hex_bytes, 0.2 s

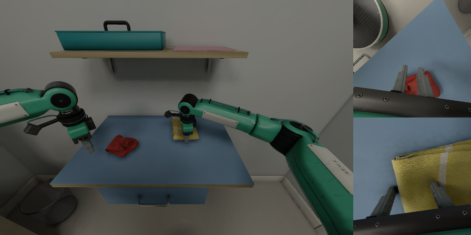R 47 444 501, -1 98 18, -7 -18 98, 69. L -327 351 327, 1 100 0, -64 1 77, 20. Base. Head 0 33. Camera 1284, 0 55 84, 100 0 0

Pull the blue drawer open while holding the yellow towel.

7F8800801800800800AD9800800800800800800D1E800800800800800
